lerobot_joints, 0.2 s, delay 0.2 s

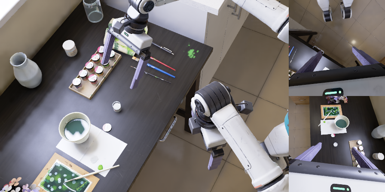R joints 106 58 -89 76 101 -77 -12, 614 -361 186, 43 25 -87, 50 -87 0, 128. L joints 112 1 -85 71 -70 102 -106, 437 -49 204, 0 0 -100, 0 100 0, 128. Torso joints 201. Camera 616 277 1138, -5 -49 -87, -97 25 -8
{"right_j1.pos": 106.0, "right_j2.pos": 58.4, "right_j3.pos": -89.0, "right_j4.pos": 75.6, "right_j5.pos": 100.7, "right_j6.pos": -76.9, "right_j7.pos": -11.9, "right_grip.pos": 100, "left_j1.pos": 112.3, "left_j2.pos": 0.8, "left_j3.pos": -84.9, "left_j4.pos": 71.3, "left_j5.pos": -70.3, "left_j6.pos": 101.9, "left_j7.pos": -106.4, "left_grip.pos": 100, "t1.pos": 201.2}

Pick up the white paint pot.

{"right_j1.pos": 106.4, "right_j2.pos": 58.1, "right_j3.pos": -88.6, "right_j4.pos": 75.1, "right_j5.pos": 100.7, "right_j6.pos": -77.7, "right_j7.pos": -11.9, "right_grip.pos": 100, "left_j1.pos": 112.6, "left_j2.pos": 0.6, "left_j3.pos": -84.4, "left_j4.pos": 70.5, "left_j5.pos": -70.1, "left_j6.pos": 102.6, "left_j7.pos": -106.7, "left_grip.pos": 100, "t1.pos": 156.5}
